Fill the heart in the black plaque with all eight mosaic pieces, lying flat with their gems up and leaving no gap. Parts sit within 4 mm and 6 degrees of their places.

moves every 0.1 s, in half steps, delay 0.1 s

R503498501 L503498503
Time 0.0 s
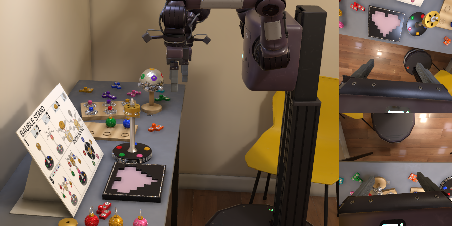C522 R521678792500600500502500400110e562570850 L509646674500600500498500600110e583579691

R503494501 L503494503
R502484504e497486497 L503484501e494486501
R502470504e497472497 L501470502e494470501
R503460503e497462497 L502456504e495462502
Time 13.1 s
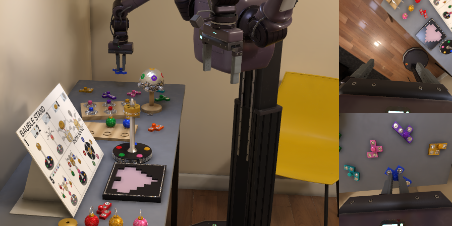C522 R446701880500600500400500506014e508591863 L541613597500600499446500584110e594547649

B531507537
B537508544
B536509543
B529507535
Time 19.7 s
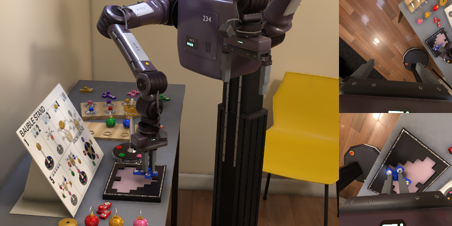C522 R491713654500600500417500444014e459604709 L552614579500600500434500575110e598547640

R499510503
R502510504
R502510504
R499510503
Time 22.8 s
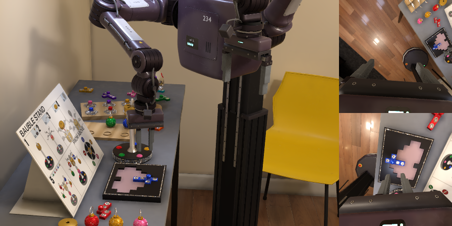C522 R485691661500600499400500490026e449594721 L552614579500600500434500575110e598547640

R439450588502564499500e453452582
R433474595502564499500e448482595
R432490598502564499500e451502601
R430502599502564499500e458508604
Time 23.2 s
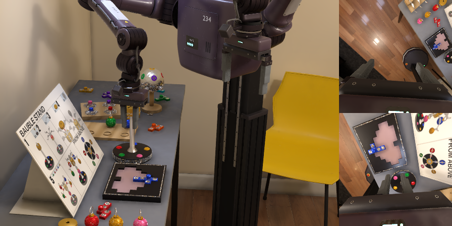C522 R468684684500600499411500545026e437588742 L552614579500600500434500575110e598547640

R429512597500564500500
R431520596500564500500
R434522597502564499500
R437522600502562499500
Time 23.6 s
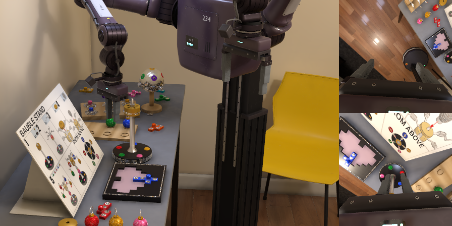C522 R455688702500600499439501579026e432592768 L552614579500600500434500575110e598547640

R440522601501562502500
R443522604501564502500e516520611
R446520605500564500500e528518608
R448520606500562500500e537528604
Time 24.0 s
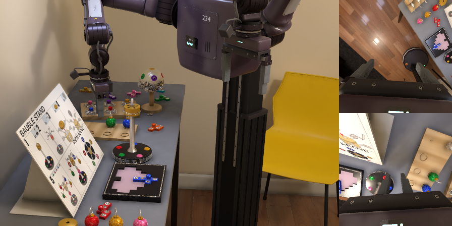C522 R442693725500600499484501599026e435597794 L552614579500600500434500575110e598547640

R451518607502562499500e545534602
R455516610502564499500e554528592
R459516610501564502500
R462514611501562502500
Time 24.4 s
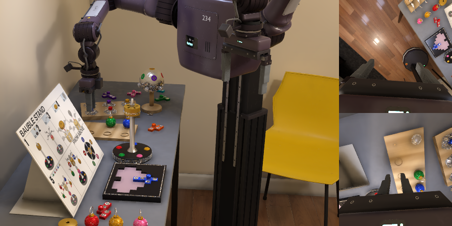C522 R431697749500600500533500594026e448605817 L552614580500600500434500575110e598547640

R466514611500562500500
R469514612500564500500
R471512613503562501500e563508549
R475510616503560501500e556494538
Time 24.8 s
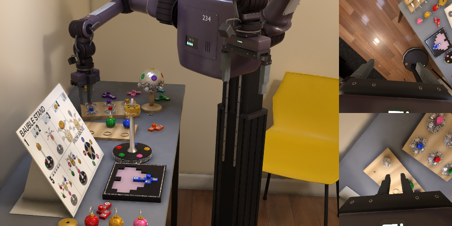C522 R424700774500600500573500568026e465609831 L552614580500600500434500575110e597547640

R476508618500556500500e553492531
R478506619500540500500e546486525
R481506624501522502500e542484521
R483508625501510502500
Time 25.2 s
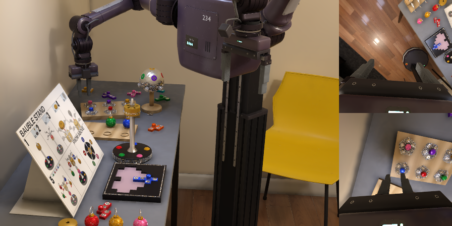C522 R418703805500600500591500541026e476606838 L552614580500600500434500575110e597547640

R485508625
R485506625
R485508625e505494502
R487512624e496500500
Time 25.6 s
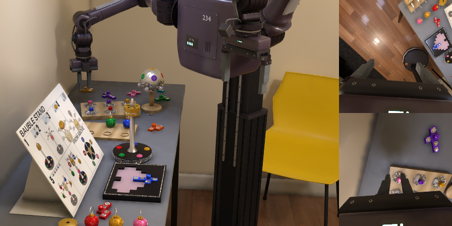C522 R414705833500600499592500540026e481604839 L552614580500600500434500575110e597547640

R487514624e482500495
R485516625e465502485
R488522621502500499500e447508480
R489530610
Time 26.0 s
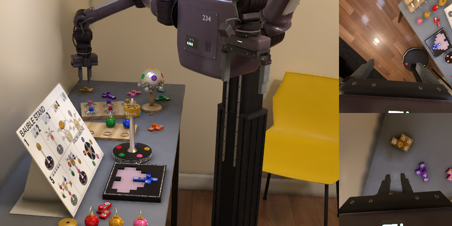C522 R411709857501600499591500540026e473605836 L552614580500600500434500575110e597547640

R488536593
R491532559
R496526526
R503514507
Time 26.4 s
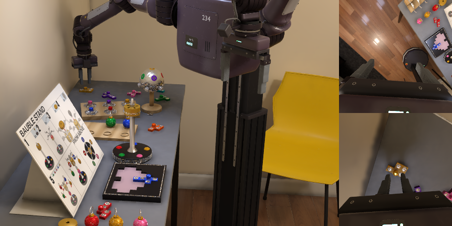C522 R409717871501600500591499541026e462608829 L551614580500600500434500575110e597547639

hold
R504500500501500502500
R502500499
hold
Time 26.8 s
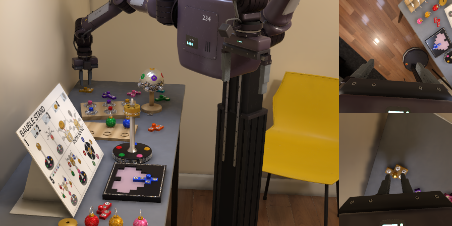C522 R409717872500600500591500540026e462608829 L552614580500600500434500575110e597547640

hold
hold
R505496498
hold
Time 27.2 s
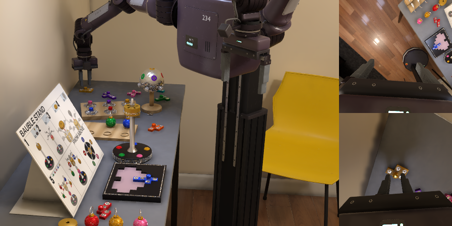C522 R409717871500600500591500541026e462608830 L551614580500600500434500575110e597547640

R505498498
hold
hold
R500508500
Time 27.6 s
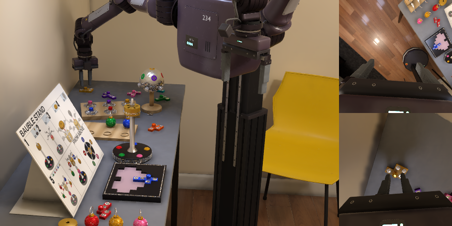C522 R409717871500600500591500540026e462608830 L552614580500600500434500575110e597547640

R499520498
R499520498
R502514499
R504506500
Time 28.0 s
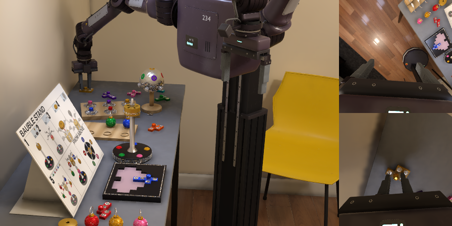C522 R409722871500600500591500540026e459608828 L551614580500600500434500575110e597547640

hold
hold
hold
R502498499500500500474
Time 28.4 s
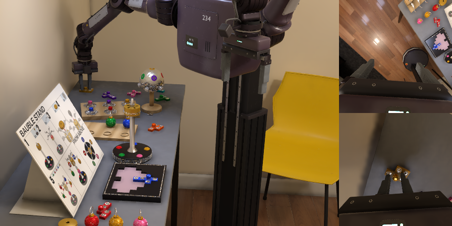C522 R409722871500600500591500540026e459608828 L552614580500600500434500575110e597547640

hold
hold
hold
R504498500
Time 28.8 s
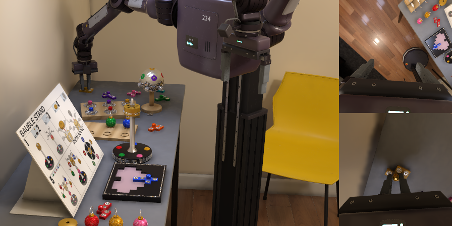C522 R409722871500600500591500540015e459608827 L551614580500600500434500575110e597547640

hold
hold
hold
R502474499
R503450497
